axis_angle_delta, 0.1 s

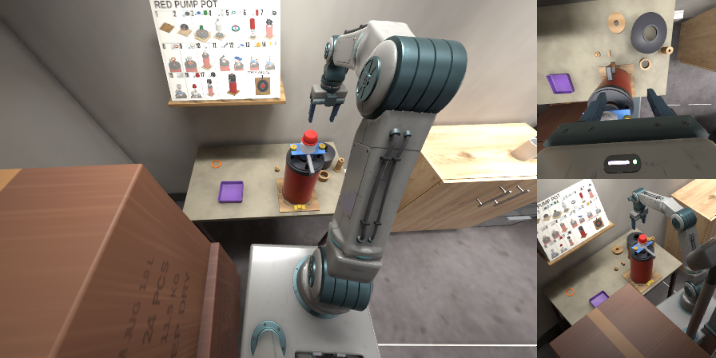R 597 -28 1088, 0 0 -100, 9 -100 0, 73. Base. Head 2 54. Camera -4 153 1513, 58 2 -81, 4 -100 0

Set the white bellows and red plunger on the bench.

position: -4.0 2.0 3.0; rotation: 0.13 0.99 0.05 0.3
base: 0.0 0.0 0.0
